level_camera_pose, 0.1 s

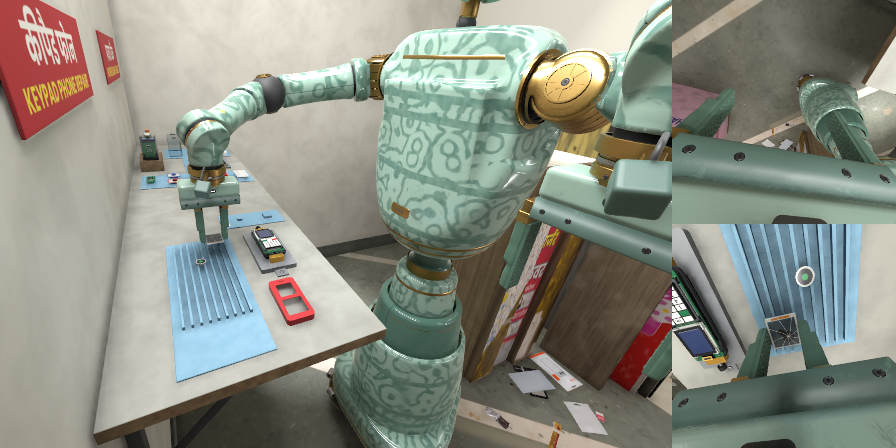R -238 331 597, 0 100 0, -88 0 -47, 33. L 228 176 220, 0 100 0, -51 0 86, 110. Base. Camera 373, 3 43 90, 100 -8 0
R440583399500600500412500453033 L557544305500600500449500586110 B500500500

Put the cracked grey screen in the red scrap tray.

R437577406500600500412500452031
